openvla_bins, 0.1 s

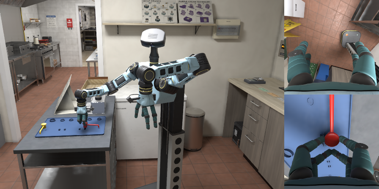R -439 209 1741, -1 95 31, -1 31 -95, 30, tips 19 -22 130, 19 24 131, -19 5 126, -19 -6 126. L 15 119 1094, -1 95 32, -42 -29 86, 112, tips 19 66 131, 19 -66 131, -19 -66 131, -19 66 131. Base. Camera 820, 1 -95 -31

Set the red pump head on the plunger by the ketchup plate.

130 116 142 128 152 136 33 128 127 128 128 129 128 128 129 128 128 127 128 128 128 128 128 128 128 255 128 128 128 128 128 128 128 128 128 128 128 128 128 128 128
